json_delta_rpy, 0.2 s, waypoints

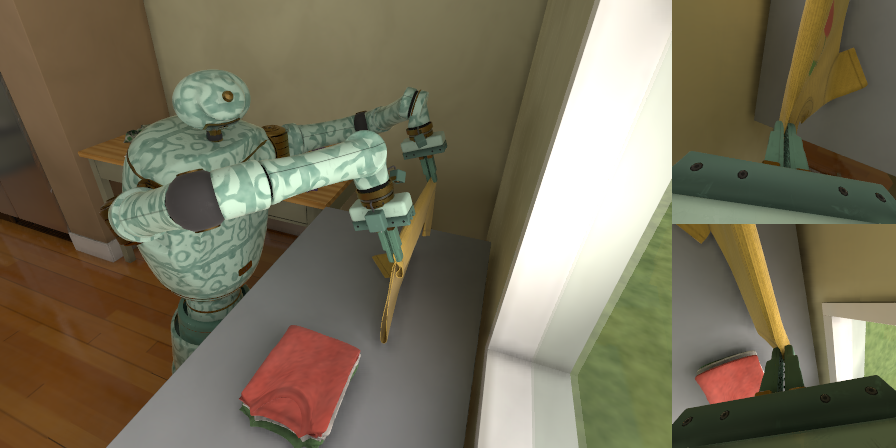R 622 -57 261, 35 2 -94, 93 8 35, 4. L 586 332 259, 35 3 -94, -93 -7 -35, 4. Base. Camera 800 -646 710, -40 75 -53, 88 47 0

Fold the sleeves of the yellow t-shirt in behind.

{"right": {"position": {"x": 10.0, "y": 2.2, "z": 24.1}, "rotation": {"roll": 0.0, "pitch": -0.6, "yaw": 0.0}, "grip": 0.03}, "left": {"position": {"x": 9.9, "y": 2.1, "z": 24.0}, "rotation": {"roll": 0.0, "pitch": -0.8, "yaw": 0.0}, "grip": 0.00}, "base": {"forward": -0.1, "left": 0.1, "turn_left": 0.0}}
